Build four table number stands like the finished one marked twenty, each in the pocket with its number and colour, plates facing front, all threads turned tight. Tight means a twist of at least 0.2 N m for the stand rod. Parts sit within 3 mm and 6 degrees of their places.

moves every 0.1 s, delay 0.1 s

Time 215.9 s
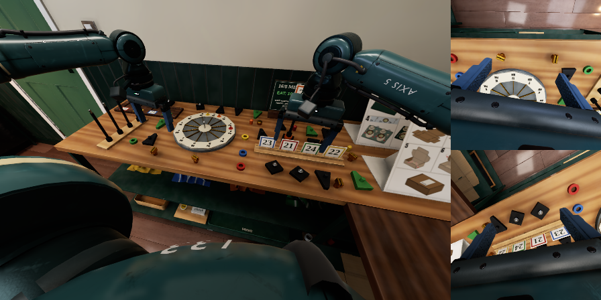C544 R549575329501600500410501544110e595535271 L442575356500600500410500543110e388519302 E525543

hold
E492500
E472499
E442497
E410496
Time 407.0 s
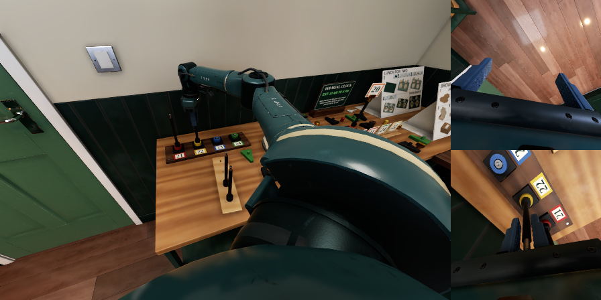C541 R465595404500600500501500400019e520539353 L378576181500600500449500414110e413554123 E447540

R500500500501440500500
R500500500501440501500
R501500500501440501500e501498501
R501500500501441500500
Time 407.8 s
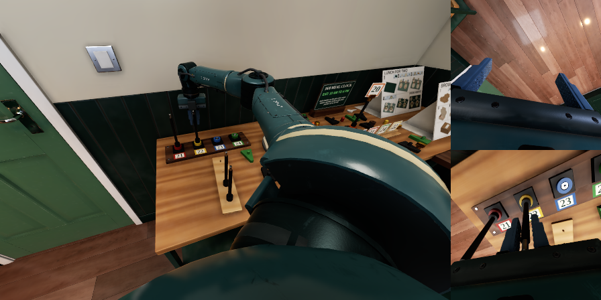C541 R465595404500600500597500524019e520539353 L378576181500600500449500414110e413554123 E447540

R500500500501441500500
R500500500500441500500
R500500500500441501500
R500500500501441501500
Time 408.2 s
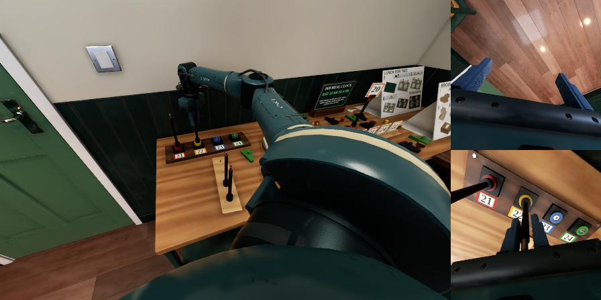C541 R465595404500600500542500591019e520540353 L378576181500600500449500414110e413554123 E447540

R500500500501440500500
R500500500501440500500e499496500
R500500500501441500500
R500499500500440500500
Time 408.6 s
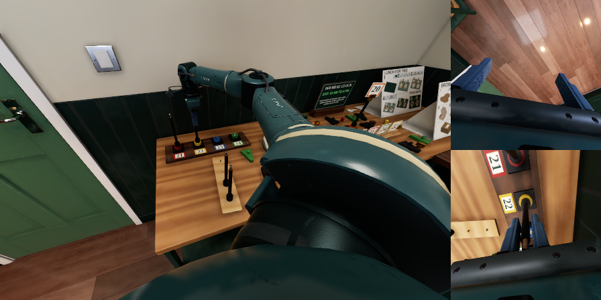C541 R465594404500600500456500590019e520539353 L378576181500600500449500414110e413554123 E447540

R500500500500440500500
R500501500501441500500
R500500500501441501500
R500500500500441500500
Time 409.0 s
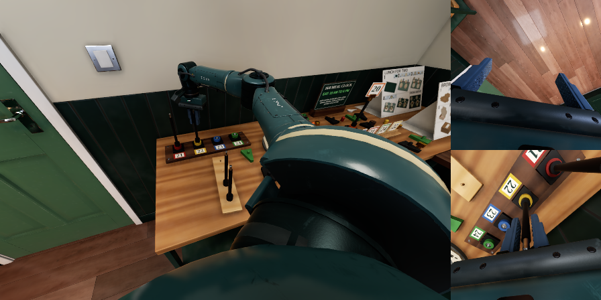C541 R465594404500600500402500521019e520539353 L378576181500600500449500414110e413554123 E447540

R500500500501440500500
R499500500501444500500
R500500500500465500500
R500500500
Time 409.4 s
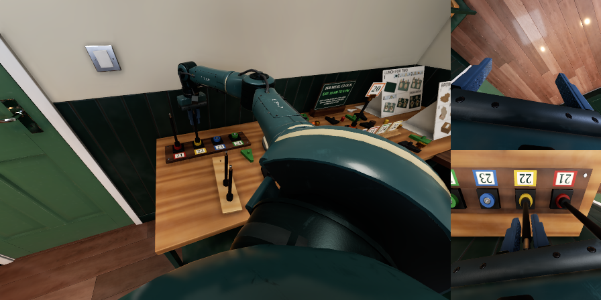C541 R465594404500600500418500442019e520540353 L378576181500600500449500414110e413554123 E447540

hold
hold
R500500500500500500481
hold
hold
